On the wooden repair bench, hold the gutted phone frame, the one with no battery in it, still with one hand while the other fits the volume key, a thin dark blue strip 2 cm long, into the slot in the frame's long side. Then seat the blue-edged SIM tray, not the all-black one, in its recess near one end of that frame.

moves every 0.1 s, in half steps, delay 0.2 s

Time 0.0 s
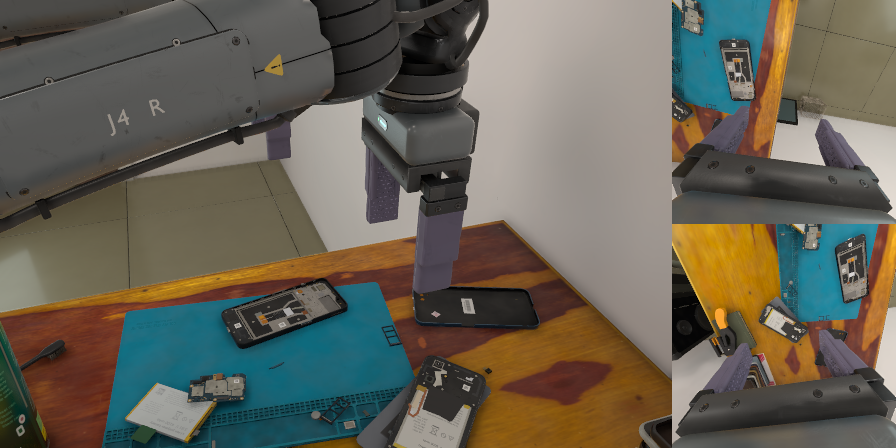C532 R517569354500600500470500595094e445528301 L481578429500600500470500595094e395532404

hold
B504503500
B513511500
B525520500
B535528500
B541533500
B542534500
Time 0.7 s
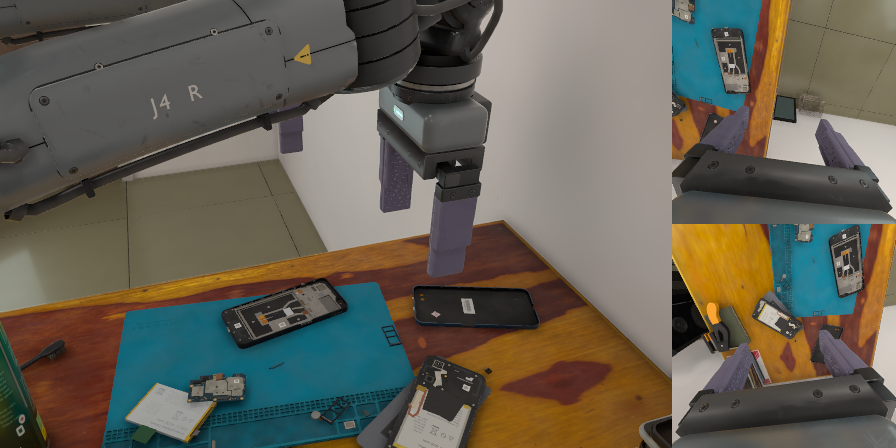C532 R524569364500600500470500595094e452528312 L488579439500600500470500595094e402532414

B538530500
B529523500
B518514499
hold
hold
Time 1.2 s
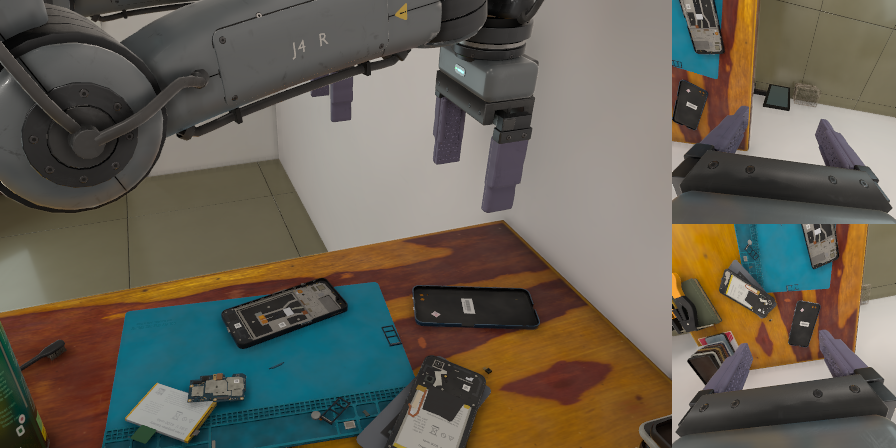C532 R538569384500600500470500595094e465528331 L502578460500600500470500595094e415532434

hold
hold
hold
hold
hold
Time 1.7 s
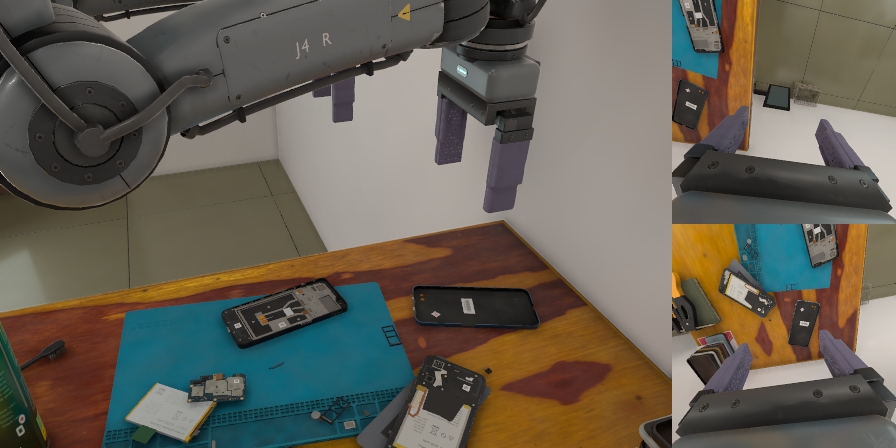C532 R537569383500600500470500595094e465528331 L502578459500600500470500595094e415532433

hold
Le502500492
hold
Le507500485
Le510498482
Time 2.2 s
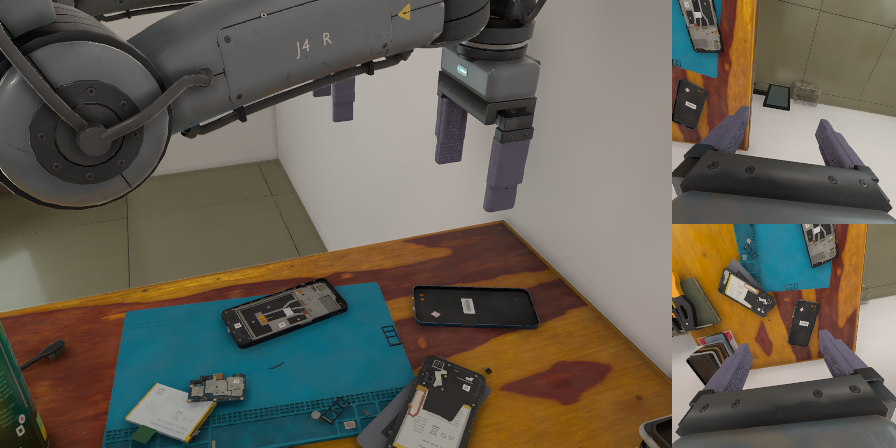C532 R537569383500600500470500595094e465528331 L502578458500600500470500595094e415532432

Le512498483
R496504499500500500460 L499506498498504499460
R484512497501498496460 L495518488495514496460
R470522495504496495460 L487530473493524496460
R456534493504494495500 L479538454491530495500
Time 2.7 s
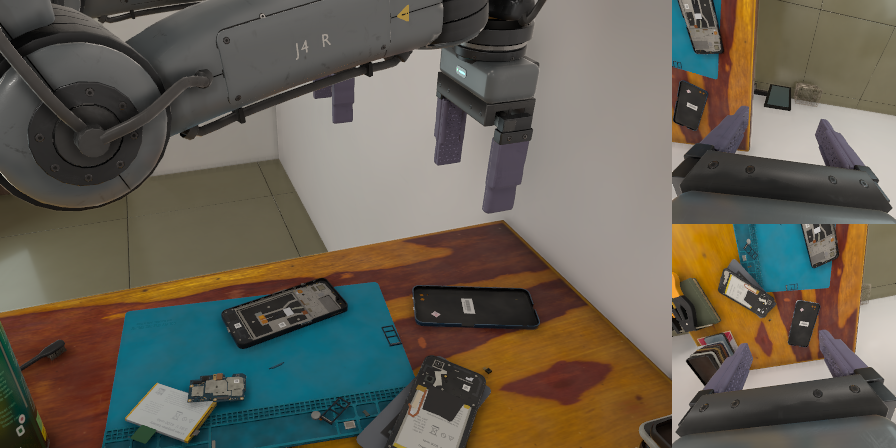C532 R536570383501600500470500595094e463529329 L501580458501600498475502597094e417532428

R450540493504494495460 L476540442490532493460
R448542492504494493460 L471538437490534491468
R448542492504494493460 L470534434491534489500
R448544492504494493460 L470532432491534489500
R450544493502494492461 L470530434491534489500
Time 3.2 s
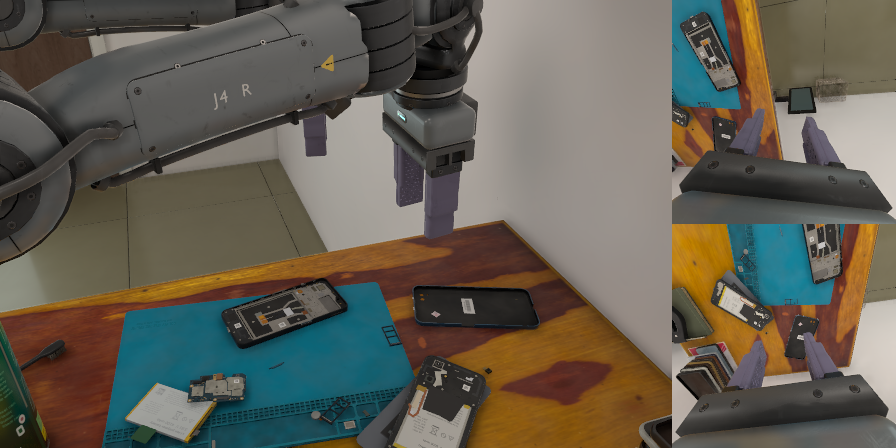C532 R523581381507600504464498593052e450532320 L494591442507599488507511599054e408532418

R450542493502494492500 L470528434491534489500
R450542493504494493500 L470530434491532487500
R450544493504494493500 L468530434491532487500e462496495
R452546494504494493500 L465530435491532487500e461498505
R454546494504494495500 L470528434492532485500e457496512
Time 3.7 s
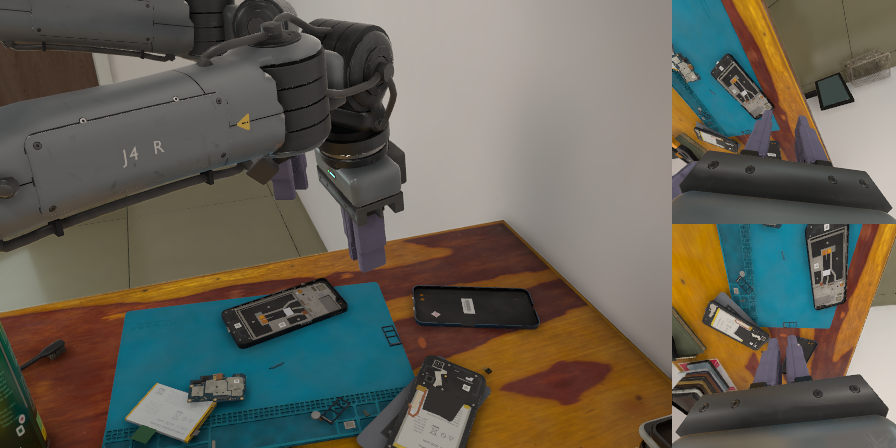C532 R510592379513599508459498591013e443533309 L487598425512597478536516592034e399531412

R452546492504494495500 L470530434494532486500e455496518
R452548492502494492500 L467530436495532484500
R454548492502494492500 L465532435493532483500
R458548493504494493500 L467534438493532481500
R461550497504494493500 L469534443495532482500
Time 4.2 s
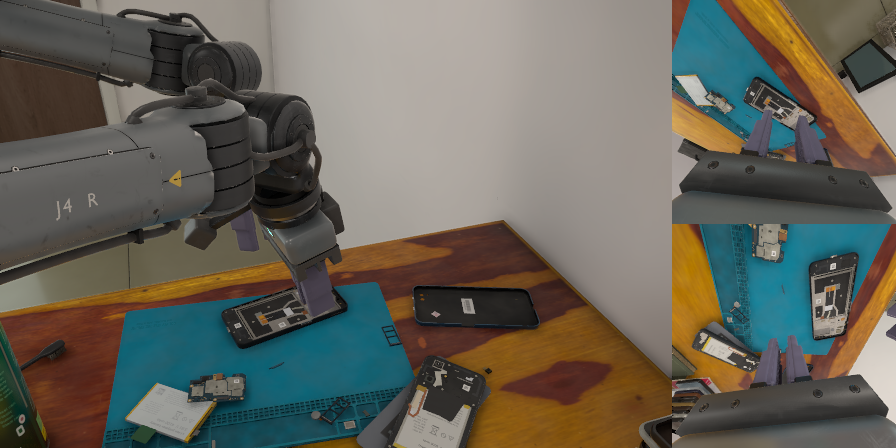C532 R495606377520597512453499588013e442531294 L477607405518593467567513573034e385530418

R468548496502494492500 L471534449495530482500
R478542497502494492500 L481532461495528482500
R488530498502494494500 L488526478497524482500
R494520498501496496500 L493518489498516487500
L497510497498508493500
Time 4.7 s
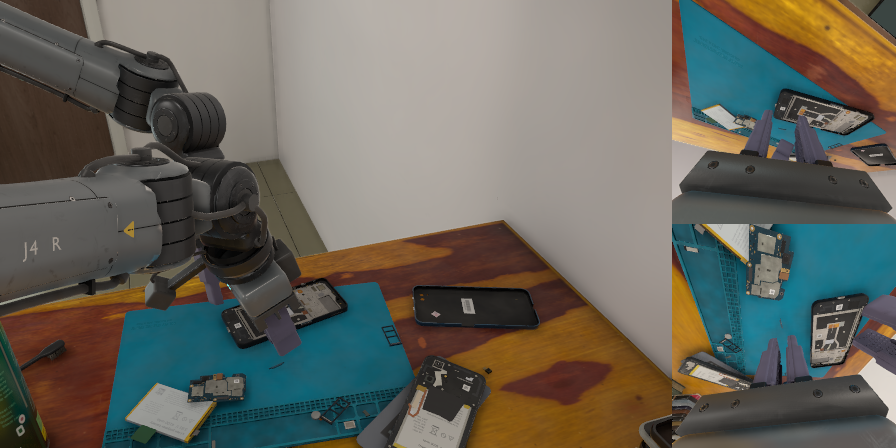C532 R488618376525595515448500586013e443530290 L470616392523588457586502551034e380529426

L501502498
hold
hold
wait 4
R502506501 L500506500500500500495
R502512501 L502514501
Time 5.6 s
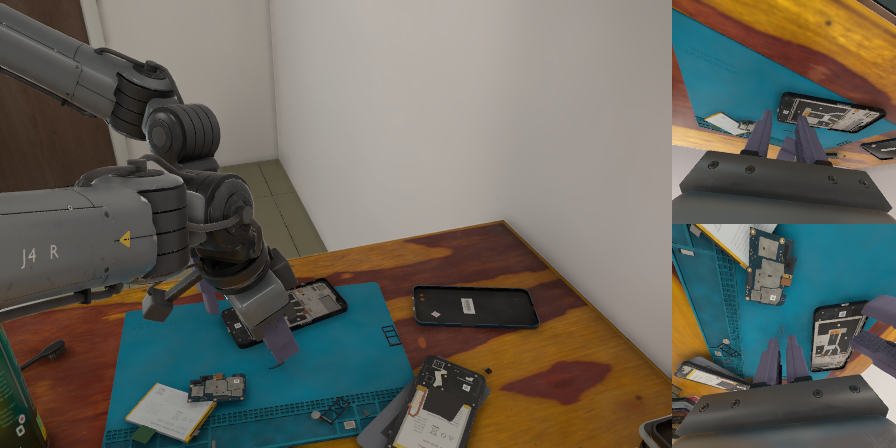C532 R487620376526595516448500585013e443530290 L470618392524586456588500548034e380529427

R502518501 L502520501
R500518500 L500522500
R500516500 L498518499
R500510500 L500510500
L502504501
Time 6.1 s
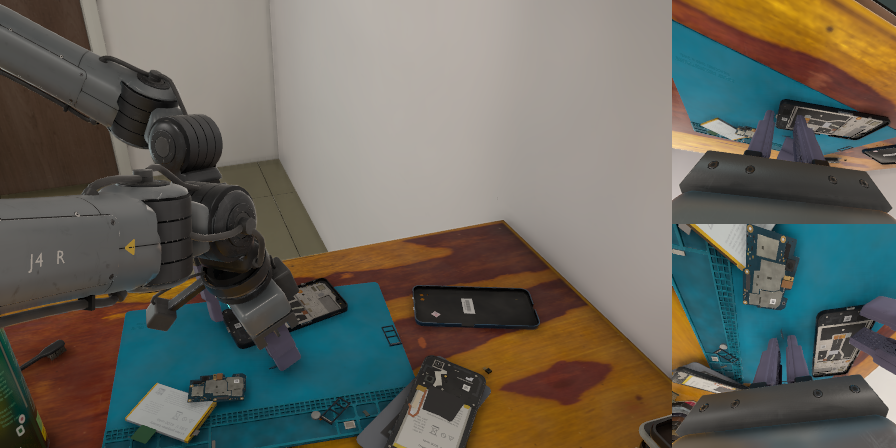C532 R488624376526595516448500585013e443531292 L470622392524586456588500548029e382530428

R500502500
R500502500500500500496 L500502500502500501494
hold
R500502500500500500496
hold
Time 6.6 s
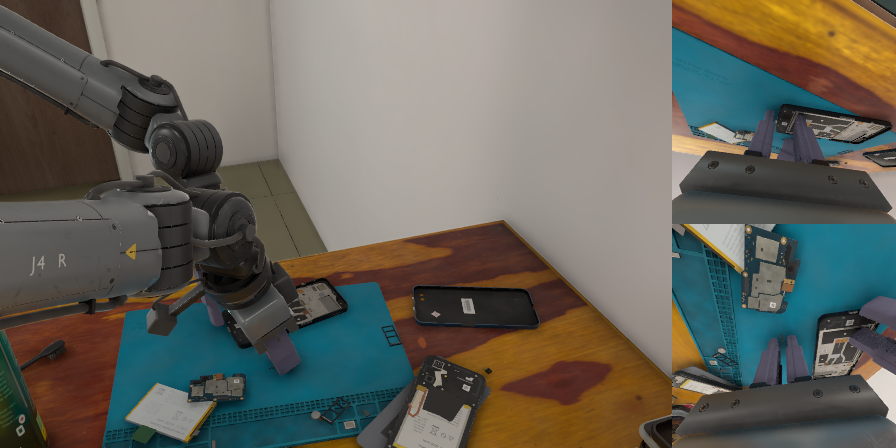C532 R488624376526595516448500585013e443531293 L470623392524587457588500548029e382530428

hold
R500502500500500500497 L500502500499500502494
hold
hold
L500502500500500500494
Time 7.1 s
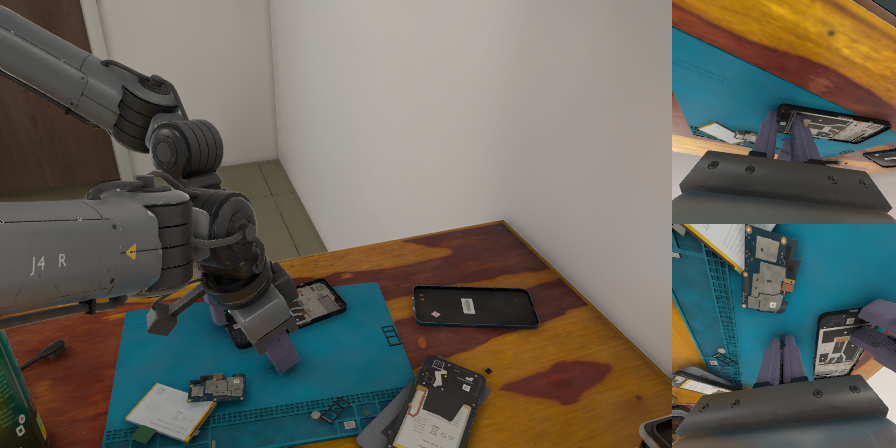C532 R488624376526595516448500585008e443531293 L470623392524587456588500548020e383530428

R500502500500500500497
hold
hold
R500502500500500500504
hold
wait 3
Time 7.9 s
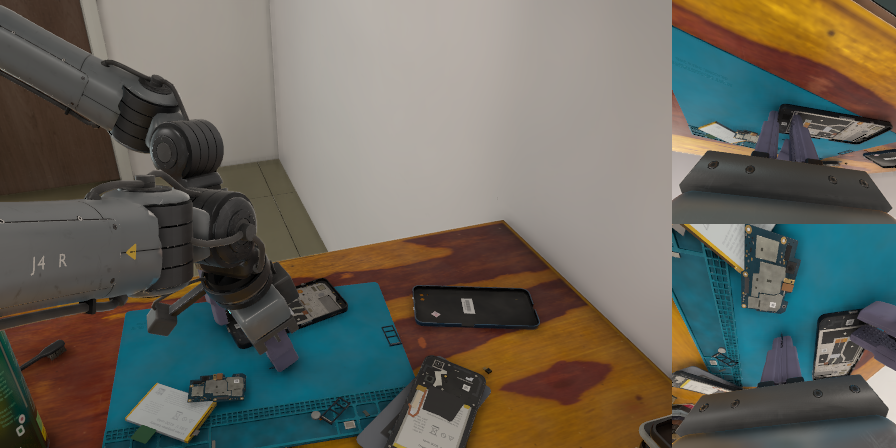C532 R488624376526595516448500585001e443531293 L470623392524587456588500548019e383530428

hold
hold
R501490504 L498504501
R505478510500502500500 L498506501
R511472524
R519474539501504498500
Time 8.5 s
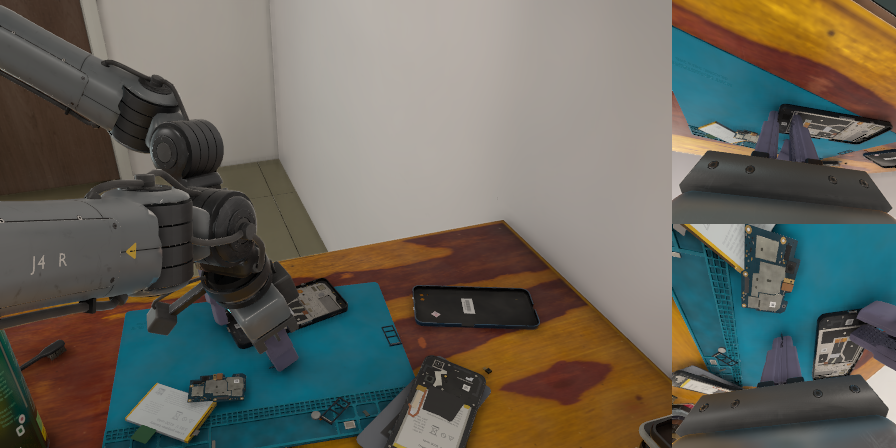C532 R488623376526595516448500585002e443531293 L470623392524587456588500548019e383530428

R523484549
R522494551500502500500
R521502546500504500500
R517508539
R511512526500502500500
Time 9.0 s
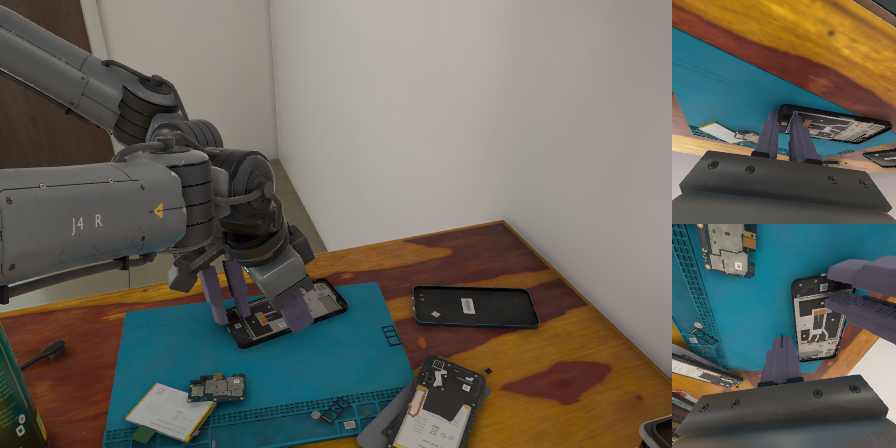C532 R493618388527595515450500587002e447532304 L470623392524587456588500548019e383530428

R508512515500502500500
R503510505
R499508502
hold
L498506501500500500500
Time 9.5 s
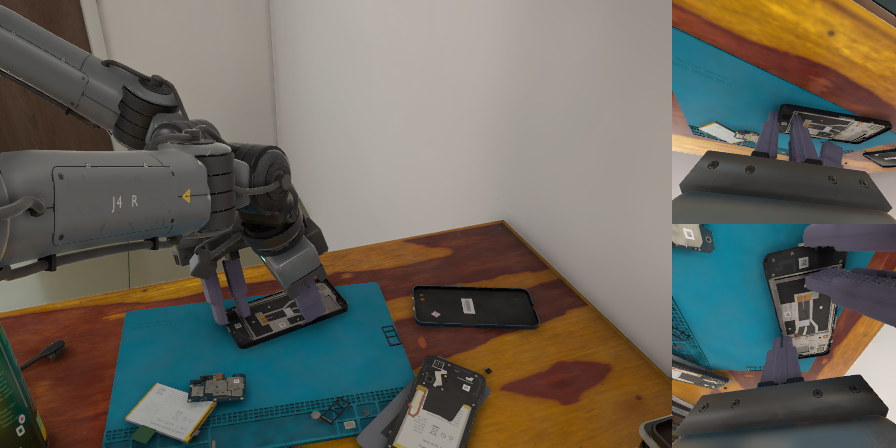C532 R496621393527595515452500588002e448533309 L470623392524587456588500548019e383530428

hold
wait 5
R500504500
R500506500
hold
R500502500
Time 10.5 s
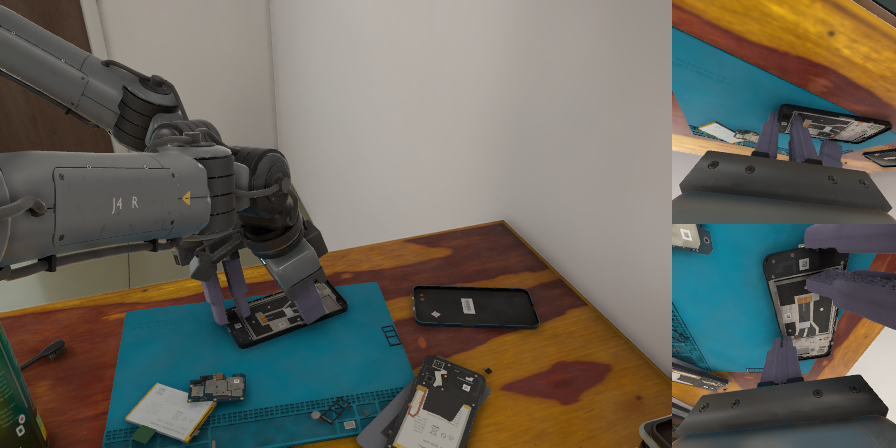C532 R496622393527595514452500588002e448533309 L470623392524586456588500548019e383530428

R500502500
hold
hold
hold
R500504500
hold
hold
hold
R501504498
R501506498
R499508496
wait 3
R499508496
R497510495
R497510495
hold
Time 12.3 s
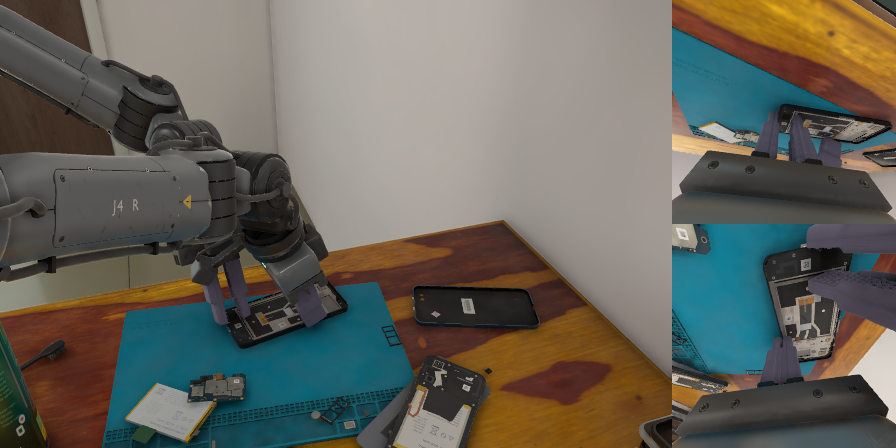C532 R496623393528595515452500588002e448533309 L470623392524586456588500548019e382530428

hold
R499506498
R499502498499500502510
R501502498499500502508
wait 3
R497502503
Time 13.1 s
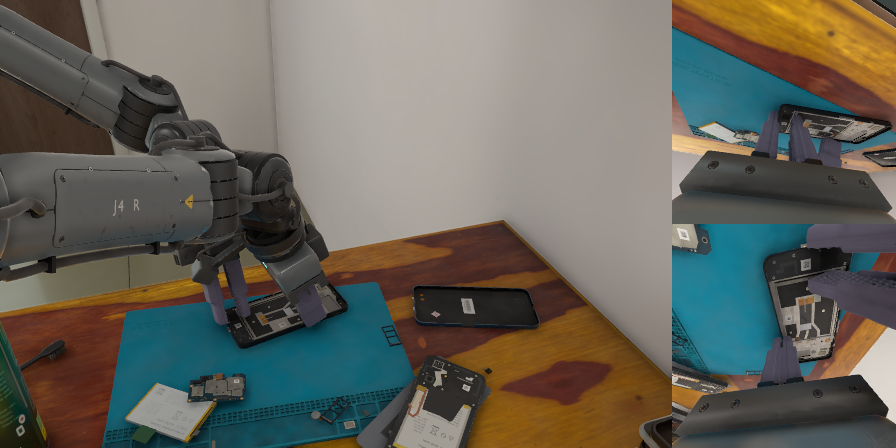C532 R496623392527595515452500588012e448533309 L470623392524586456588500548019e382530428

R498500501501500498500
R499496504505500491500e508500488
R498494506509500484500
R498494508
R495498511501500496500
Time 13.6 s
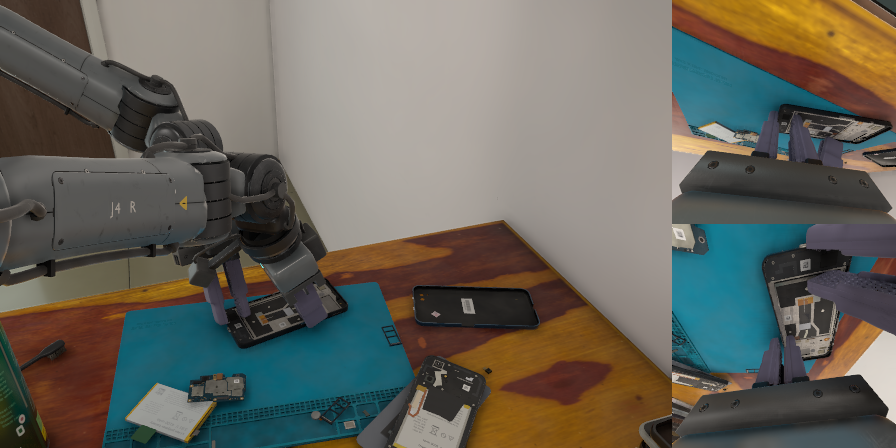C532 R496622393533593518452500588009e449533307 L470623392524586456588500548019e382530428

R497504510
R498510501
R499512498
R497516495
hold
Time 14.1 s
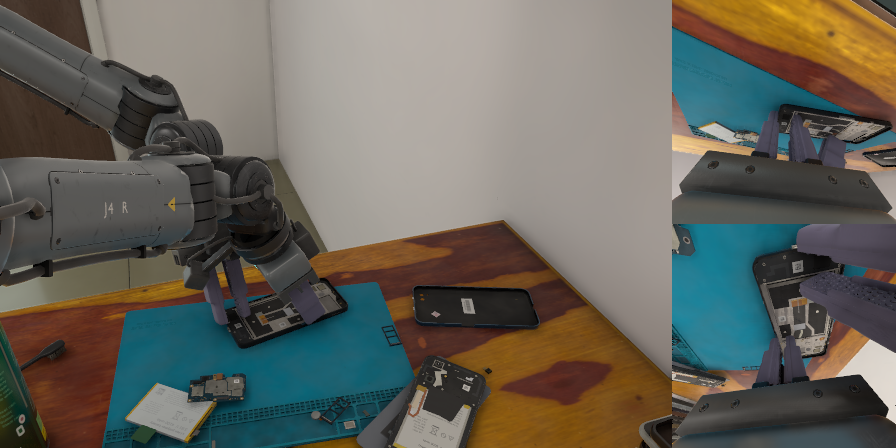C532 R495623395535592519452500588009e449533308 L470623392524586456588500548019e382530428

R495514494
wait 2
R497506497
R498500499
R501498498
hold
